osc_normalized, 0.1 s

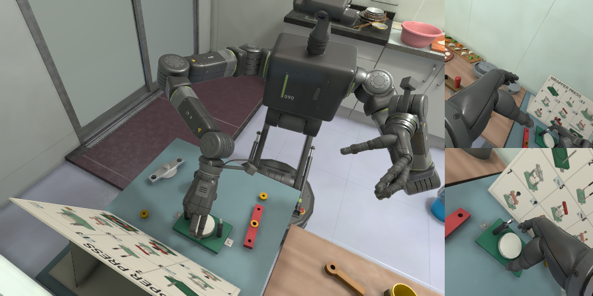R 634 -173 836, 0 -7 -100, 100 3 -1, 88, tips 15 -3 125, 24 102 126, 7 97 125, -10 40 63, -21 38 58. L 534 158 1095, 55 -73 -40, -82 -57 -9, 96, tips 15 12 123, 21 -106 124, 4 -106 125, -13 -107 122, -28 -104 102. Camera 998 -26 1515, -68 -20 -71, -34 94 6

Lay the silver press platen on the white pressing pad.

[-0.025, -0.040, 0.103, 0.000, 0.002, 0.087, -0.79, 0.000, 0.000, 0.000, 0.002, -0.014, 0.002, 0.000, 0.000, 0.000, 0.000, 0.000, 0.007, 0.000, 0.000, 0.000, 0.000, 0.000, 0.000, 0.000, 0.000, 0.000, -1.00, 0.000, 0.000, 0.000, 0.000, 0.000, 0.000, 0.000, 0.000, 0.000, 0.000, 0.000, 0.000, 0.000, 0.000, 0.000]
